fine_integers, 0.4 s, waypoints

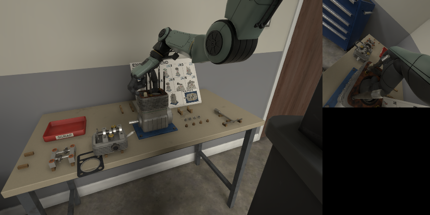R 465 354 940, -1 1 -100, -44 90 1, 24, tips 22 25 129, 22 85 130, 8 52 80, -13 49 71. Base. Camera -214 221 1218, 89 7 -45, 8 -100 -1
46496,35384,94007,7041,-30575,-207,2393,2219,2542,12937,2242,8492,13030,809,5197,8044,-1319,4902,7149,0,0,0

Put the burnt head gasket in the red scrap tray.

46397,35423,94206,7043,-30576,-219,937,2284,3303,12716,2340,7805,12822,826,5290,7674,-1319,5002,6849,0,-3,-1
